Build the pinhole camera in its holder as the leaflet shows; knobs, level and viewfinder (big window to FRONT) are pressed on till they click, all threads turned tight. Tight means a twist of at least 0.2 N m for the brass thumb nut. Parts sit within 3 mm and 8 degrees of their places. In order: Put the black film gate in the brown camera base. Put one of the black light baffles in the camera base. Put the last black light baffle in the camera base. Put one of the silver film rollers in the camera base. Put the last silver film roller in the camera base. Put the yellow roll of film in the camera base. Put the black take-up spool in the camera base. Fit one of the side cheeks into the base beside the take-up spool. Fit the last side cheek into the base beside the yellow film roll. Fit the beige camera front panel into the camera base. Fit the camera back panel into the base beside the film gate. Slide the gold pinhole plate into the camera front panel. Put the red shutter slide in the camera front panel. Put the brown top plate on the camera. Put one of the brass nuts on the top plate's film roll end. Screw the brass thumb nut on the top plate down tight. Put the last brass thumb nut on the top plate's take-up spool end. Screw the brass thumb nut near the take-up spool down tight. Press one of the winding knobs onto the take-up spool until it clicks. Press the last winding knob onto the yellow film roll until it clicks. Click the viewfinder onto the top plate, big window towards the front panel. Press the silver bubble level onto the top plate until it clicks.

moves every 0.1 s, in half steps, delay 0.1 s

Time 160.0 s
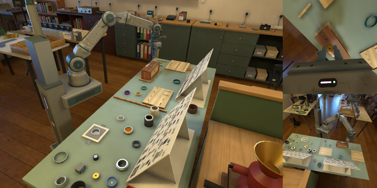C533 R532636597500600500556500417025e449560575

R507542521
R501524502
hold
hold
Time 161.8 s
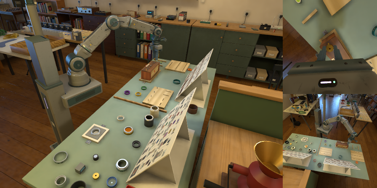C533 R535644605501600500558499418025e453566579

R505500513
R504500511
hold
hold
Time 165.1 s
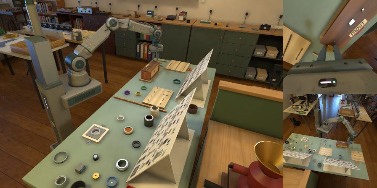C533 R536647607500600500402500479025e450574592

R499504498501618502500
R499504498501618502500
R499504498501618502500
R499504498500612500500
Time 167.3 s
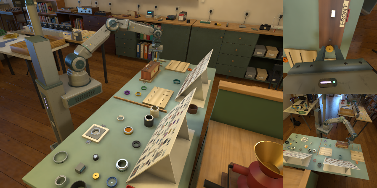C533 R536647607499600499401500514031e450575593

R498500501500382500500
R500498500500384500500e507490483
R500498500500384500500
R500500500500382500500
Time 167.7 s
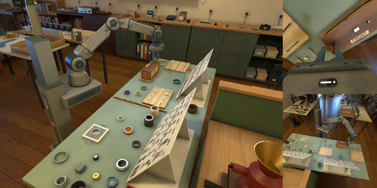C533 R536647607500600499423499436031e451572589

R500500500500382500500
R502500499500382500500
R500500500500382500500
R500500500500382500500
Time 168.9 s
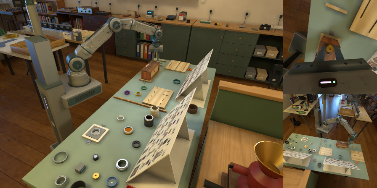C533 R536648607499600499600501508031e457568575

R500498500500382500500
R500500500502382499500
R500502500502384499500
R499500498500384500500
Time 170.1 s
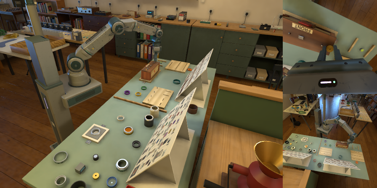C533 R536647607499600499497501600024e462569565

R500500500500586500500
R500500500500614500500
R500502500498620501500
R500502500498620501500
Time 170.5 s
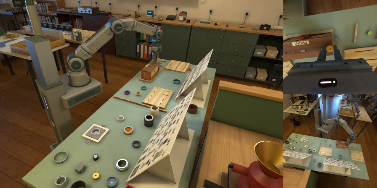C533 R536647607500600500555500584024e460568568

R499502498498622501500
R499502498500622500500
R499502498500622500500e485502531
R498502501501622502500
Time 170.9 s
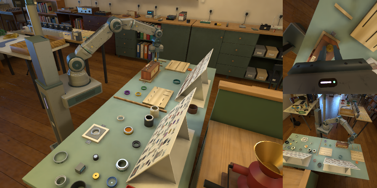C533 R536647607500600500599500512023e458568573

R498502501499622503500
R498502501499620503500
R500502500501620502500
R500502500500622500500
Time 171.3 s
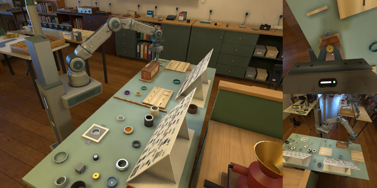C533 R536647607500600499574500432023e455569579

R500502500500622500500
R500502500500622500500
R500502500500622500500
R500502500501622502500
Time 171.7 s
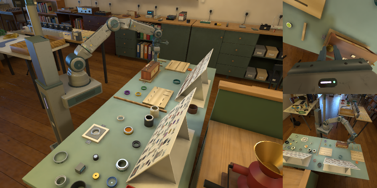C533 R536647607500600499496499400023e454570583

R500502500501622502500
R500502500500620500500
R500502500500620500500e489512529
R500502500500622500500
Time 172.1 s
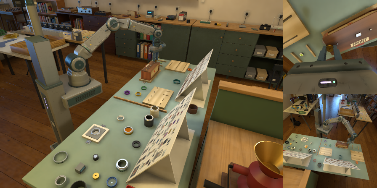C533 R536647607500600500421500438023e452572588

R500502500500622500500
R500502500498622501500
R500502500498622501500
R500502500500622500500
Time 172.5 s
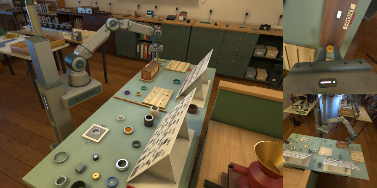C533 R536647607500600499402500521023e450575593

R500502500500618500500
R500502500500582500500
R500502500500536500500
hold
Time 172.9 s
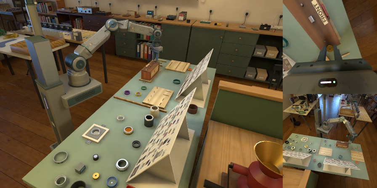C533 R536647607500600499437500578023e449578596

hold
R500502500500500500510
R500502500500500500508
hold
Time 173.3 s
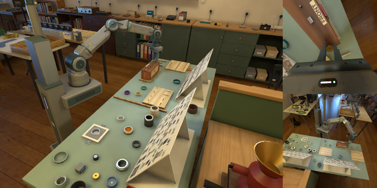C533 R536648607500600499439500579033e449578597

hold
R500498500500496500500
R500498500500462500500
R499498498500416500500e501490491
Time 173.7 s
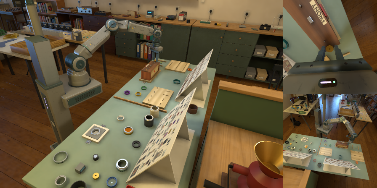C533 R536648607499600499436500577031e449578597

R499498498500388500500
R500498500500382500500
R500500500500382500500
R500498500500382500500
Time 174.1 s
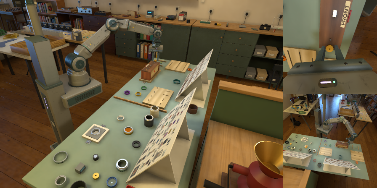C533 R536648607500600499401500510031e450575594

R500500500500382500500
R500500500500382500500
R500500500500382500500
R500500500500382500500
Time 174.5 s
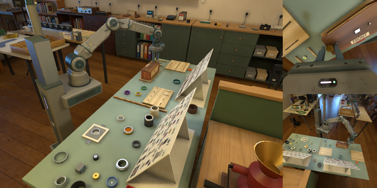C533 R536647607500600499426499432031e452572589

R500500500500382500500
R500498500500382500500
R499498498500382500500e506494481
R500500500500382500500
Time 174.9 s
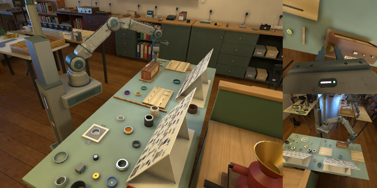C533 R536647607500600499502499400031e453570584

R498500501500382500500
R500500500500382500500
R499500498500382500500
R500500500500382500500
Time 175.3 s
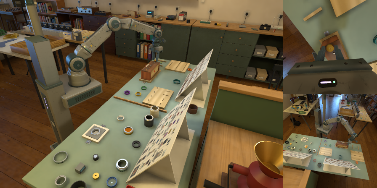C533 R536647607500600499576500435031e455569579

R500500500500382500500
R500500500500382500500
R500500500500382500500
R500498500500382500500
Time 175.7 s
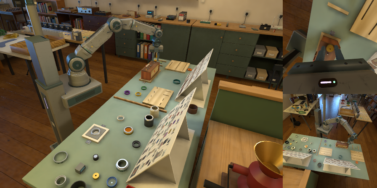C533 R536648607499600499599501514031e457568574

R500498500502382499500
R500500500502382499500
R500500500502382499500
R500502500500384500500
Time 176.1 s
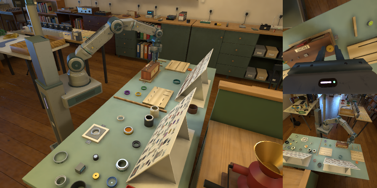C533 R536647607499600500556501583031e460568569

R500502500500418500500
R500500500500464500469
hold
hold
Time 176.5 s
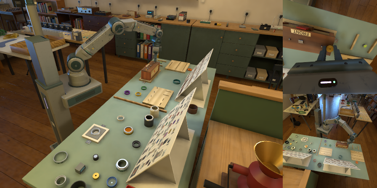C533 R536648607499600499511501599023e461569566

hold
R500500500500504500500
R500500500500540500500e490496514
R500500500500586500500
R500500500500614500500
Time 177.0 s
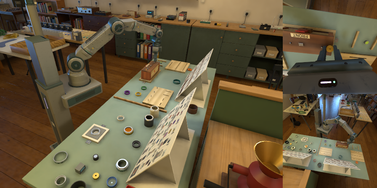C533 R536648607499600500530501595023e461569567

R500500500500620500500
R499500498498620501500
R499500498498622501500
R499500498498622501500
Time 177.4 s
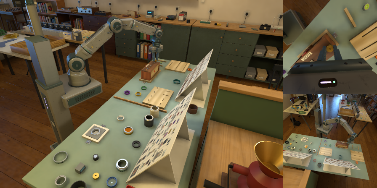C533 R536648607500600500592500540023e458568572

R499500498498622501500
R499500498498622501500
R499500498501622502500
R497500499501620502500
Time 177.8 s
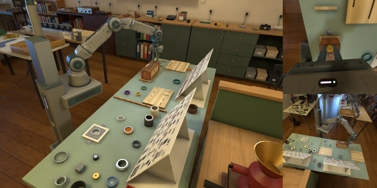C533 R536648607500600499590500456023e456568577

R498500501501620502500
R498500501499622503500
R498502501499622503500
R499502498500622500500e489510529
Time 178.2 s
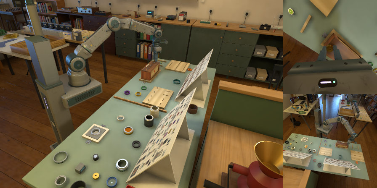C533 R536648607500600499524500403023e454569581

R499502498500622500500
R499502498500622500500
R500502500500620500500
R500502500500620500500
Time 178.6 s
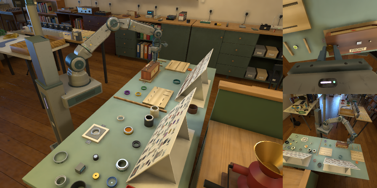C533 R536648607500600500442500419023e452571587

R500502500500622500500
R500502500500622500500
R500502500501622502500
R500502500501622502500
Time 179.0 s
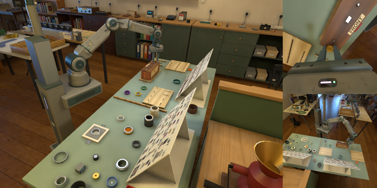C533 R536648607500600500400500492023e451574591

R500502500500622500500e493520528
R500502500498620501500
R500502500500618500500
R500502500500582500500
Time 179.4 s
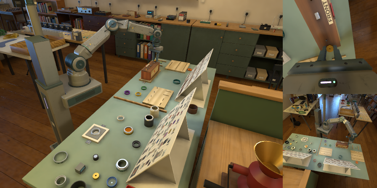C533 R536648607500600499429500571023e449577596

R500502500500536500500
R500502500500508500500
hold
R500502500500500500510
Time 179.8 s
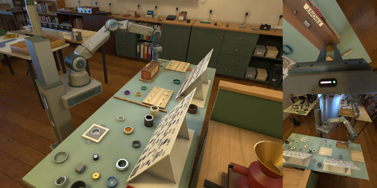C533 R536648607500600500450500587023e449578598

R500502500500500500508
R500500500500496500500
R500498500500462500500
R500496500500418500500
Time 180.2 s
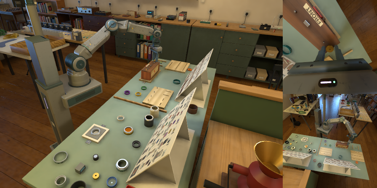C533 R536648607500600500448500585031e449579598

R502496499500390500500
R500496500500382500500
R499498498500382500500
R499498498500382500500e503488484
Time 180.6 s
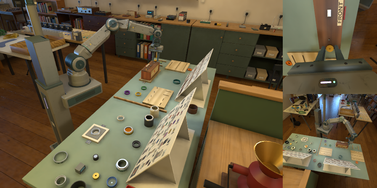C533 R536648607499600500403499525031e450576594

R500500500500382500500
R500502500500380500500
R500500500500382500500
R500498500500382500500
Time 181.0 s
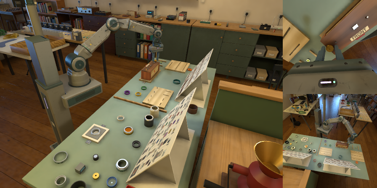C533 R536648607499600499417499444031e451573590

R500498500500382500500
R500500500500382500500
R500498500500382500500
R500500500500382500500
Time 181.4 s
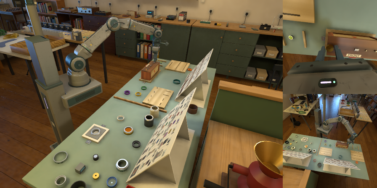C533 R536647607500600499487499401031e453571585

R500500500500382500500
R499500498500382500500
R500500500500382500500
R500500500500382500500
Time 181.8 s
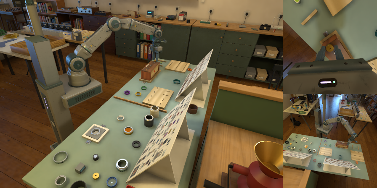C533 R536647607500600499566499425031e455569580

R500500500500382500500
R500500500500382500500e507496483
R500500500500382500500
R500500500500380500500
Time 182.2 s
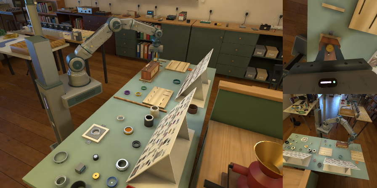C533 R536647607500600499600500499031e457568575

R499500498502382499500
R499498498502382499500
R498500501500382500500
R500502500500384500500
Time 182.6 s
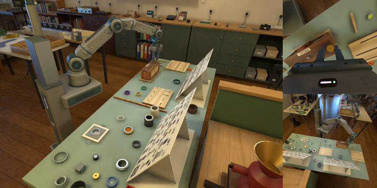C533 R536647607500600500567500574031e459568570

R500502500500420500500
R500500500500464500469
hold
hold
